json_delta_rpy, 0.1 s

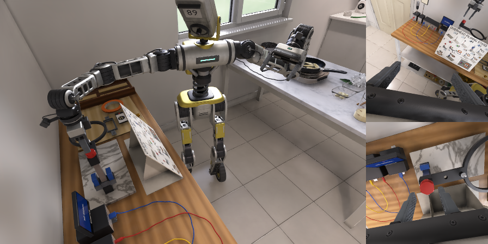R 442 -570 317, 0 0 -100, -96 -28 0, 48. L 327 237 446, 40 -70 -59, -84 -54 8, 110. Base. Camera 1037 -278 849, -76 11 -64, 19 98 -5

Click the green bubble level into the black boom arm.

{"base": {"forward": 0.0, "left": 0.0, "turn_left": -0.8}}
